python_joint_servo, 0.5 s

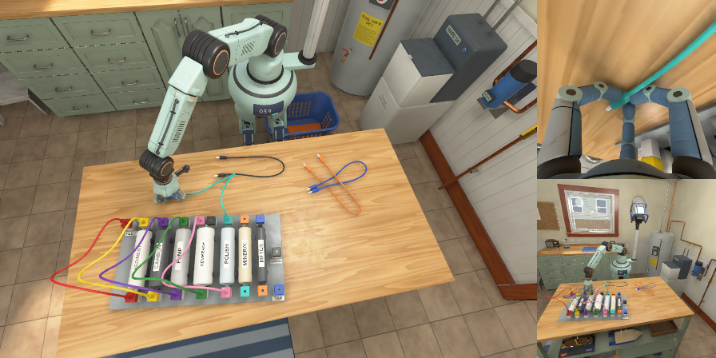R joints 43 57 70 -2 44 -45, 448 -461 0, 0 -13 -99, 100 7 -1, 10, tips 0 -16 132, 9 8 130, -7 8 130. Torso joints 304. Base. Camera 884 -197 937, -42 12 -90, 19 98 4
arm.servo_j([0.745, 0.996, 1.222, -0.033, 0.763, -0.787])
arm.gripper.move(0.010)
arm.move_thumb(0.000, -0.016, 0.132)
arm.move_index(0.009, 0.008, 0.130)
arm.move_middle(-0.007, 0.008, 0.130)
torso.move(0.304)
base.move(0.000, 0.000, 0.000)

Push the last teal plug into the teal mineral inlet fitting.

arm.servo_j([0.746, 0.980, 1.228, -0.033, 0.774, -0.788])
arm.gripper.move(0.000)
arm.move_thumb(0.000, -0.003, 0.125)
arm.move_index(-0.002, -0.001, 0.121)
arm.move_middle(0.003, -0.001, 0.122)
